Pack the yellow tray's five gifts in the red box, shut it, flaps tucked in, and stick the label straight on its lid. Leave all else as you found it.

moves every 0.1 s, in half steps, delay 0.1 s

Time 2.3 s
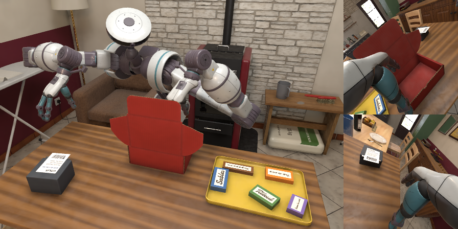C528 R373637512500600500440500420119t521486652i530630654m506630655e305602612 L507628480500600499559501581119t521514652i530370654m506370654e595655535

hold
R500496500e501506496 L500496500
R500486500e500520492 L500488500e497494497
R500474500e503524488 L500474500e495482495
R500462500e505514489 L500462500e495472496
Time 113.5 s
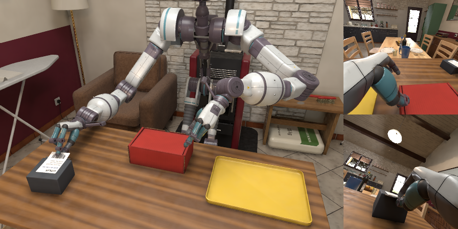C528 R392653455488554417472418450000t521546654i525568656m509555593e429661623 L518634454440580498512511599050t521490653i521394655m509445593e655616534

R500502500t500503499i500495499
Rt501507497i501491497m500500497
Rt501510496i502486495m500499496
Rt501511496m500499496
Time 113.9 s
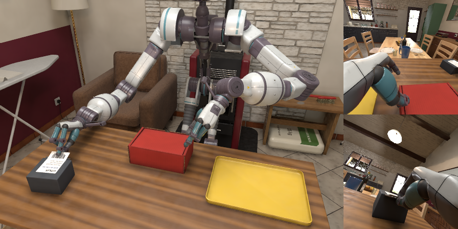C528 R392653455488554417473418450000t521548653i525567656m509555591e429661623 L518634454440580498512511599050t521490653i521394655m509445593e655616534

R500500500m500500496
R500494500m500500496
R501486502m500500496
R501474502m500500496
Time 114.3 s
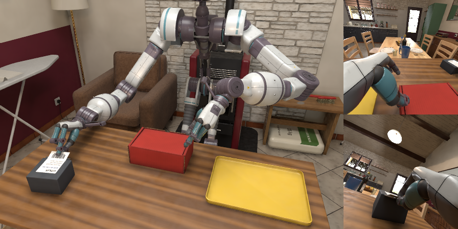C528 R392653455488554417472418450000t521549653i525566655m509554586e428661623 L518634454440580498512511599050t521490653i521394655m509445593e655616534

R501462502m500500496
R501448502m500500496
R499440498t501505498i501493497m500500497
R500426494t501502499i501496498m500501498
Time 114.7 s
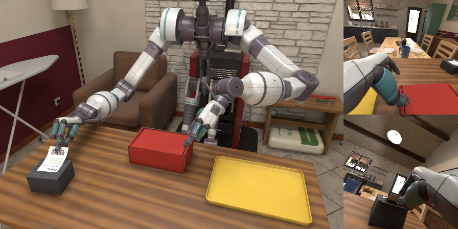C528 R392645455488554417472418450000t521549652i525565655m509554581e426658623 L518634454440580498512511599050t521490653i521394655m509445593e655616534

R506418492i501496499
R534424500m500501501
R565442513498502501500
R592470525496504501500t501504499
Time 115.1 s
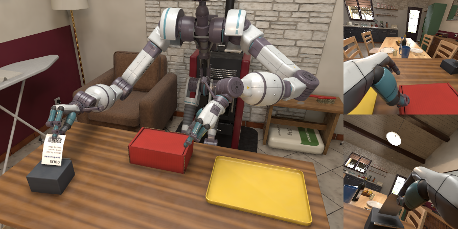C528 R394631454488554417472418450000t521548652i525565655m509555580e423655621 L518634454440580498512511599050t521490653i521394655m509445593e655615534

R605488532494506502500e588570507
R607500533496506501500t501506499i501494498e598572511
R608502535496506501500t501507498i501493497m500500499e606568508
R610502534496506501500t501508498i501492497m500500498e612564508
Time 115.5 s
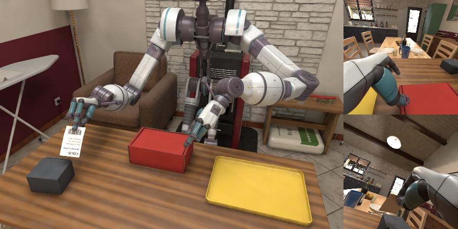C528 R416627460485552416471416453000t521548653i526565655m509555581e444671623 L518634454440580498512511599050t521490653i521394655m509445593e655616534

R610502534494506502500t501509497i501490496e616558509
R610500534494506502500t502509497i502489496e603548513
R610502534496506501500i502489496e574534520
R611502532496506501500t502509497e544524526
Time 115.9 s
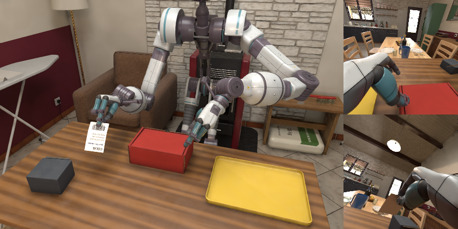C528 R437627467481549415470415457000t521549652i525565655m509555579e463680626 L518634454440580498512511599050t521490653i521394655m509445593e655616534

R611502532496506501500e528516527
R610502534496506501500e517512526
R610500534496506501500e507508521
R611502532496506501500e494504514
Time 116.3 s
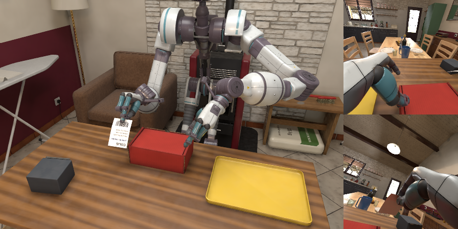C528 R459627474477547415469413461000t521549652i525565655m509555579e467683631 L518634454440580498512511599050t521490653i521394655m509445593e655616534

R608504528496504501500e485498505
R595506520498504501500e489496497
R581510510498502501500e510500493
R572514496e505496482
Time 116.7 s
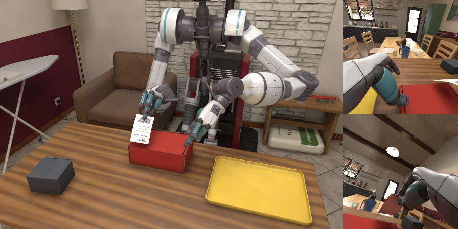C528 R479627480473544414468412464000t521549652i525565655m509555579e467683631 L518634454440580498512511599050t521490653i521394655m509445593e655616534

R565518487e501492477
R550516484e487488473
R536514488e481486474
R519508494e480488483
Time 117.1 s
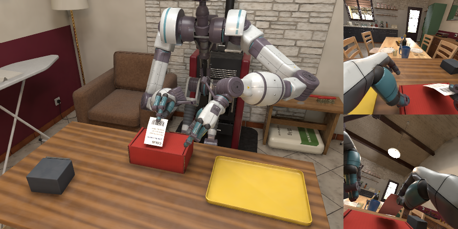C528 R490630478473543414469412465000t521549652i525565655m509555579e467682627 L518634454440580498512511599050t521490653i521394655m509445593e655616534

R508502498
hold
R500502500
hold
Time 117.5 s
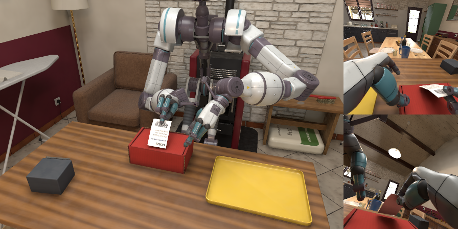C528 R493631477473544414469412465000t521549652i525565655m509555579e464680626 L518634454440580498512511599050t521490653i521394655m509445593e655616534

R500504500
R501514504
R501524510501500497500
R502530512
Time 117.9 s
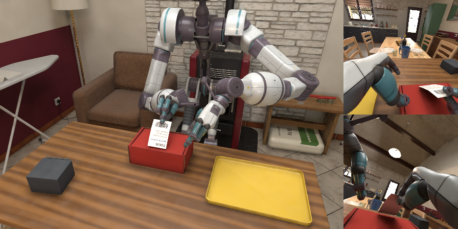C528 R493632478474544414469412465000t521549652i525565655m509555579e465681627 L518634454440580498512511599050t521490653i521394655m509445593e655616534

R502530514
R504530511e497506522
R504528511
R502520508
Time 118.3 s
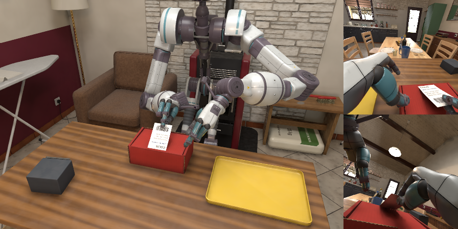C528 R494639480474544414468412464000t521549652i525565655m509555579e465683632 L518634454440580498512511599050t521490653i521394655m509445593e655616534

R502514506
hold
hold
hold
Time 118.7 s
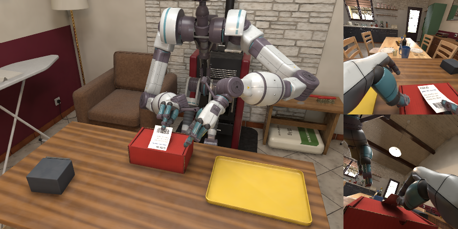C528 R494641481474544414468412464000t521549652i525565655m509555579e465683633 L518634454440580498512511599050t521490653i521394655m509445593e655616534

L478504497
L451508492498500501500
L420512488
L406514482
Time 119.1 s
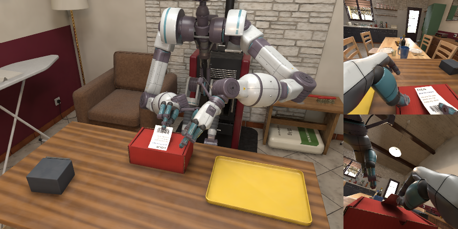C528 R494641481474544414468412464000t521549652i525565655m509555579e465683633 L510635453440580498512512599050t521490653i521394655m509445593e648618531

R497500499500498500500 L395516481496498499500e404520470
L400518484e408518475
L425522490e432516484
R503500501 L455528498
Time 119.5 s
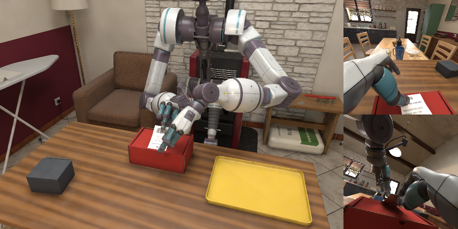C528 R493641481474544414468412464000t521549652i525565655m509555579e464683633 L493638450440580497512513598050t521490653i521394655m509445593e634621526

L481532500
L490528501
L496522499
Rt503509497 L496516501
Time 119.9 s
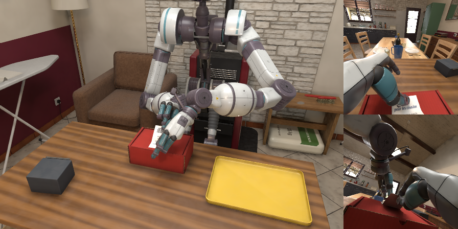C528 R494641481474544414468412464000t521549652i525565655m509555579e465683633 L488644450440580496511513598050t522490653i521394655m509445593e627624526

L500518506
L502520512
L500520515t497501500
L500520513t495504500
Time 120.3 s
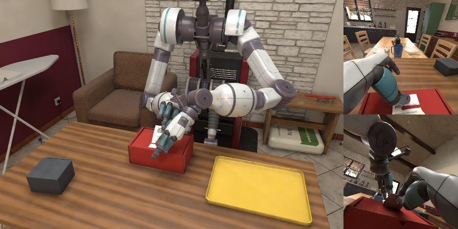C528 R494641481475544414468412464000t522549652i525565655m509555579e465683633 L489644451440580497511513599044t525484653i521394655m509445593e628625527

Lt494507500
L497518505t493510499
Lt492512499
Lt491514499
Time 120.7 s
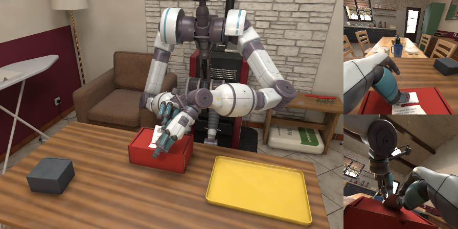C528 R494641481475544414468412464000t522549652i525565655m509555579e465683633 L489645452440580497511513599042t525482653i521394655m509445593e629626527

Lt491516500
R497498497504500499500t501504499i500495498 L497520503t491516500
R496498495513500496500t500501500i500500501 L499524503t490517499
R496496493525502492500t500499500 L499526503t490516499
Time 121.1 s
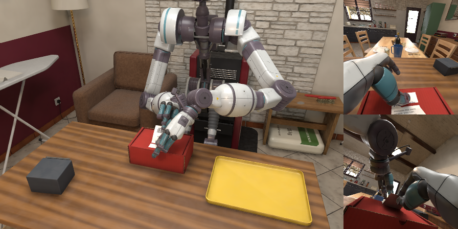C528 R494641481475548416467414461000t522549652i525565655m509555579e465683632 L489644452439580497511513599046t525486653i521394655m509445593e629626527

R495498491532502490500i500501500 Lt489517498
R497498490537500490500t500499500e496482449 L497526503t488517498
R497498490541498489500t500499500i500501500e494478443 Lt488517498
R498496492540498487500t500495499i500505499m500500501e488472437 Lt487517499
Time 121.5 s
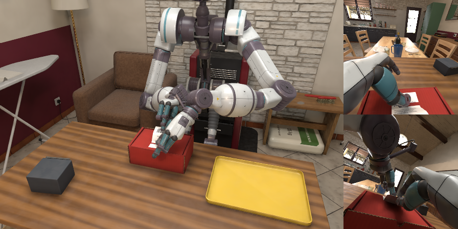C528 R494641481479567429462428442000t522547653i525567655m509555579e464680623 L489645452439579497511512599049t526489653i521394655m509445593e629626527

R501498496538500488500t500490500i499512499m500499506e477466434 Lt487516498
R501500497533500492500t500488500i498514499m500500507e472464440 Lt486514498
R500498500529500493500t501489500i499508500m500500506 Lt485513497
R503500501525500492500t501492501i499501501e497480459 Lt485509498
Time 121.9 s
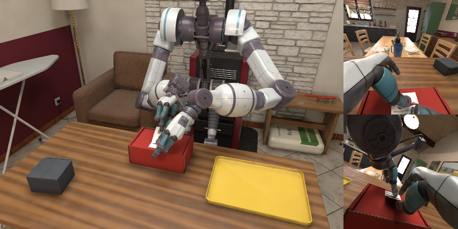C528 R493642481484583446458445428011t521535653i524580654m509555586e461674612 L489645452439579498511511599055t525495653i521394655m509445593e629626527

R504498505521500493500m500500503e492480467 Lt485505498
R502496508513500496500 Lt484502498
R504496511508500498500t500498500m500500503 Lt484500498
R504500511t500504500m500500503e496500499 Lt484497498
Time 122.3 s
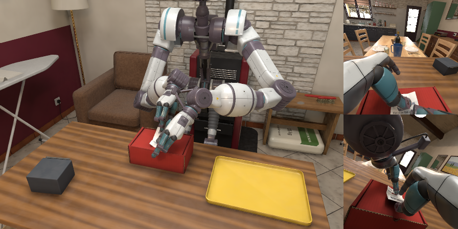C528 R494642483486588455456454423015t521531653i523579655m509555589e460671608 L489644453439579498511511599057t523496652i521394655m509445593e628625527

R503500510t500507500 Lt485496498
R501502508m500500502 Lt485495498
R503504510m500500502 Lt485493498
R503504510 Lt485492498
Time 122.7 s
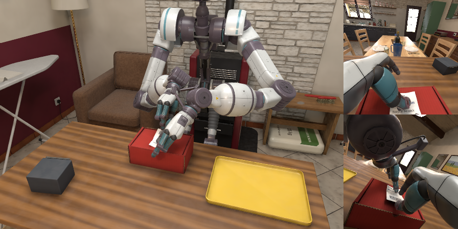C528 R495641486487588455456454423009t522537653i523578655m509555592e459671609 L488645453439579499511510599055t523495652i521394655m509445593e628626527

Lt485491498
Lt485491498
Lt485491499
Lt485491499
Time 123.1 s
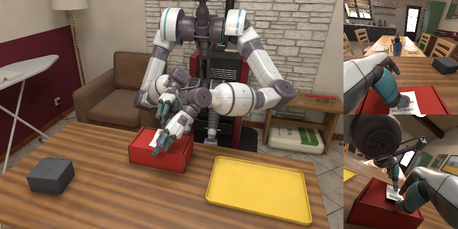C528 R496641487486588455456454423008t522538653i523578655m509555593e459672610 L488644454439580499512510599052t522492652i521394655m509445593e628626527

Lt485490499
hold
R498504492 Lt485488499
R499506490
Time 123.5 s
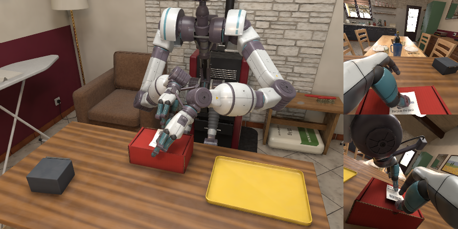C528 R495641487486588455456454423008t522538653i523578655m509555593e459672610 L488644454439579499511510599052t522492653i521394655m509445593e628626527

R499506490 Lt485488499
R499506492
Lt486487498
Lt486487498
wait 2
Lt486487499
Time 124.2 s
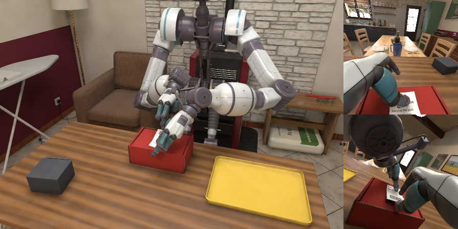C528 R496642487486588455456454423008t522538653i523578655m509555593e459672609 L488644454439579499512510599051t522491653i521394655m509445593e628626527

hold
Lt487486499
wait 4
Lt487486498
hold
hold
Lt488486498
R499504496498500501500 L502526487
R501504510492500502500 L501522485
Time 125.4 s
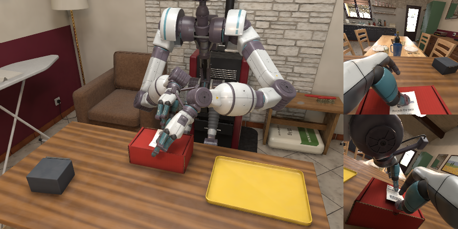C528 R496642487486588455456454423008t522538653i523578655m509555593e459672609 L489644454439580499512510599050t522489653i521394655m509445593e628626527

R504508526483500505500 L502516480
R506510546471500509500e481526578 L499516477t488489499
R508508558464502512500e477530598 L498516475t489492499
R509512562459502511500e478528608 L496518476t491494499
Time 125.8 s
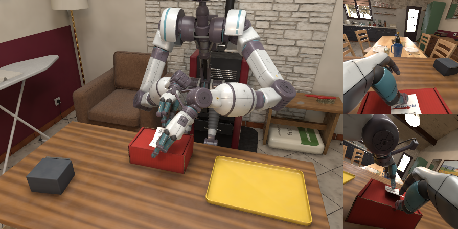C528 R497642495481578441459439432008t522538653i523578655m509555593e456677623 L488644451440580498511511599045t519485653i521394655m509445593e627625526

R509524556461500510500e482526607 L495518477t492495499
R508550537473500509500e488520592 L495510478t493496499
R504572520e493514571 L498500486t494497500
R501580502496500501500e499508549 L501494497t495497500
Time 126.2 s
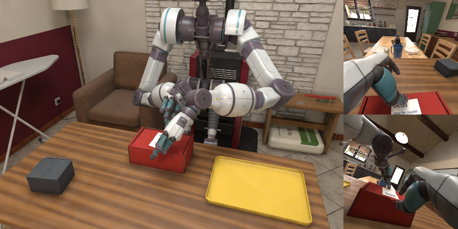C528 R498649503477565427462425445008t522538653i523578655m509555593e454681640 L488643448440580497511512599044t516484653i521394655m509445593e626624526

R499576496e499506536 L506492513t498501500
R498552492 L509498527t499503500
R496528489 L510506532t504506500e522506510
R496514489 L506518525t507505500
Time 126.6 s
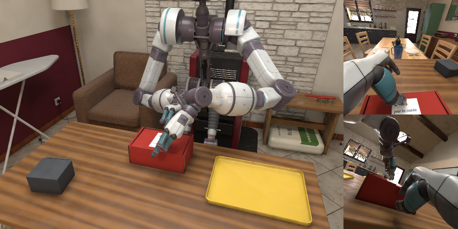C528 R498660501477564427462425446008t522538653i523578655m509555593e454682645 L489642452440580496511514598046t515486653i521394655m509445593e629625527

R496512489 L504524511t506504500
L502522506t504502500
L503520510t501503500
L505518522t499504500
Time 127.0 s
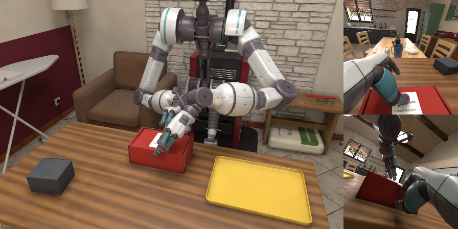C528 R497661500477564427462425446008t522538653i523578655m509555593e454682644 L490644454440580496511513598045t524485653i521394655m509445593e631626528

R497502499 L507516534t497507500
L509514541t495508500
L512514543t493509500
Ri500501500 L512514543t492510500e525510513
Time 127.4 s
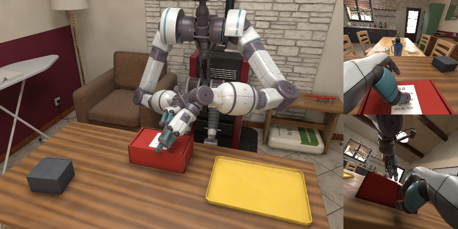C528 R497661500477564427462425446008t522538653i523578655m509555593e454682644 L492645460440580496511513599045t527485653i521394655m509445593e633627529

L512514543t491510500e525508513
L512514543t490510500e523508514
L512514543t490510500e522510516
L513514542t489509499e522512516
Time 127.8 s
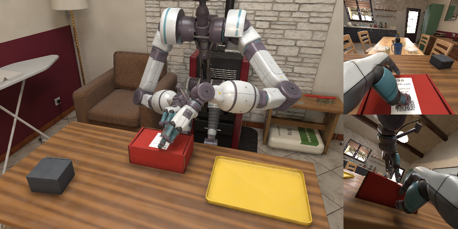C528 R497661500477564427462425446008t522538653i523578655m509555593e454681644 L494645469439579496511513599049t525489654i521394655m509445593e639629532

R500500500 L511512541t488508499e519510515
R502494508 L506504525t488508498e513504506
R505486515 L502490512497502499500t488507498
R504478526 L501472502t492504498
